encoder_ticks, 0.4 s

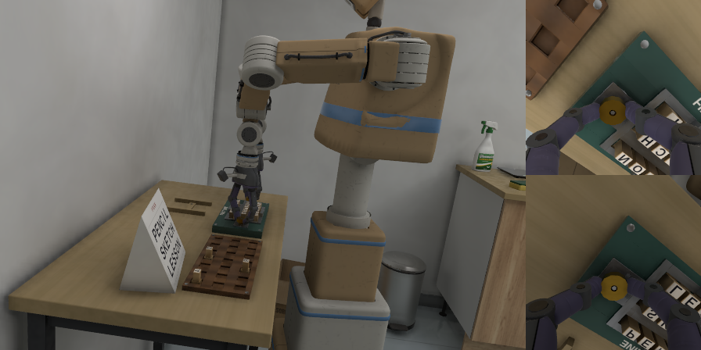R joints 78 18 -110 108 -71 -16 63, 281 -163 43, -3 -1 -100, -45 89 1, 19, tips 0 -17 145, 0 18 146. L joints 87 -9 -123 87 -58 -2 -47, 315 45 42, 0 0 -100, 60 -80 0, 19, tips 0 17 145, 0 -18 146. Torso joints 633. Base. Camera 377 1202 443, -9 -97 -23, -99 7 11
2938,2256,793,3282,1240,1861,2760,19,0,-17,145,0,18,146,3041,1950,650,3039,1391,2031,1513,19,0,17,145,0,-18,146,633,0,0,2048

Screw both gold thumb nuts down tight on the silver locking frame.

2918,2281,820,3293,1239,1838,3381,4,0,15,127,0,-27,116,3047,1948,640,3042,1404,2039,919,5,0,-15,126,0,27,117,634,0,0,2048
